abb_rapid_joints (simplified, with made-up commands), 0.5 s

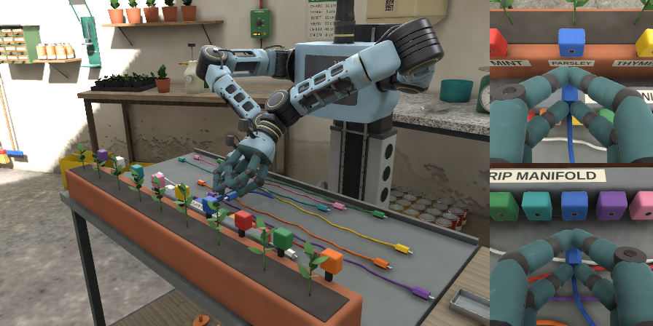R joints 98 18 -123 109 -148 70 24, 542 -39 59, 77 0 -64, 1 -100 1, 0, tips 19 -3 130, 19 5 132, -19 10 131, -19 -6 131. L joints 113 26 -126 102 -131 54 8, 620 102 139, 75 1 -66, 0 -100 -1, 0, tips 19 2 129, 19 -7 131, -19 -10 130, -19 6 130. Torso joints 650. Base. Camera 1146 689 478, -65 -68 -34, -72 70 -3
T_ROB_R: MoveAbsJ [97.8,18.2,-122.8,108.8,-147.6,70.0,24.0], v10, fine, tool0;
T_ROB_R: g_MoveTo 0.0;
T_ROB_R: Set_thumb [18.6,-3.1,129.5];
T_ROB_R: Set_index [18.6,5.2,131.7];
T_ROB_R: Set_middle [-18.6,10.1,131.2];
T_ROB_R: Set_ring [-18.6,-6.0,131.0];
T_ROB_L: MoveAbsJ [112.7,25.8,-126.2,101.9,-130.8,54.4,7.8], v10, fine, tool0;
T_ROB_L: g_MoveTo 0.0;
T_ROB_L: Set_thumb [18.6,1.9,129.5];
T_ROB_L: Set_index [18.6,-6.5,131.2];
T_ROB_L: Set_middle [-18.6,-9.7,130.4];
T_ROB_L: Set_ring [-18.6,6.4,130.5];
Set_torso [649.6];
Set_base [0.0,0.0,0.0];

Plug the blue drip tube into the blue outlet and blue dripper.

T_ROB_R: MoveAbsJ [97.9,18.4,-122.8,108.7,-147.5,69.9,23.8], v10, fine, tool0;
T_ROB_R: Set_thumb [18.6,29.8,102.1];
T_ROB_R: Set_index [18.6,-41.7,80.7];
T_ROB_R: Set_middle [-18.6,-37.8,83.6];
T_ROB_R: Set_ring [-18.6,39.8,83.0];
T_ROB_L: MoveAbsJ [112.6,25.5,-126.1,101.7,-130.7,54.6,7.9], v10, fine, tool0;
T_ROB_L: Set_thumb [18.6,-30.6,101.7];
T_ROB_L: Set_index [18.6,40.5,81.6];
T_ROB_L: Set_middle [-18.6,37.0,84.5];
T_ROB_L: Set_ring [-18.6,-39.7,82.7];
